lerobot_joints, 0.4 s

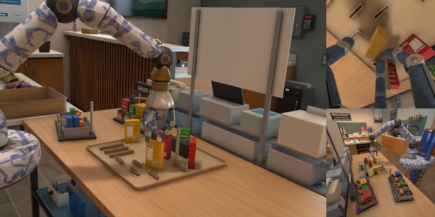R joints 22 39 3 83 -2 58 -42, 559 -186 125, 0 0 -100, 92 39 0, 44, tips 0 -58 147, 14 8 147, -14 8 147. Torso joints 536. Base. Camera -60 -1055 491, 57 78 -25, 81 -58 5
{"j1.pos": 22.4, "j2.pos": 38.8, "j3.pos": 2.9, "j4.pos": 83.1, "j5.pos": -2.0, "j6.pos": 58.4, "j7.pos": -41.8, "grip.pos": 31, "thumb_x.pos": 0.0, "thumb_y.pos": -58.1, "thumb_z.pos": 146.9, "index_x.pos": 13.7, "index_y.pos": 8.4, "index_z.pos": 147.1, "middle_x.pos": -13.6, "middle_y.pos": 7.6, "middle_z.pos": 146.8, "t1.pos": 535.9, "forward.pos": 0.0, "left.pos": 0.0, "turn_left.pos": 0.0}

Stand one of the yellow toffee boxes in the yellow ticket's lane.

{"j1.pos": 22.3, "j2.pos": 38.7, "j3.pos": 2.9, "j4.pos": 83.2, "j5.pos": -2.0, "j6.pos": 58.3, "j7.pos": -41.7, "grip.pos": 25, "thumb_x.pos": 0.0, "thumb_y.pos": -35.1, "thumb_z.pos": 146.9, "index_x.pos": 17.7, "index_y.pos": 10.4, "index_z.pos": 147.1, "middle_x.pos": -18.6, "middle_y.pos": 10.5, "middle_z.pos": 146.8, "t1.pos": 535.9, "forward.pos": 0.1, "left.pos": 0.0, "turn_left.pos": 0.0}
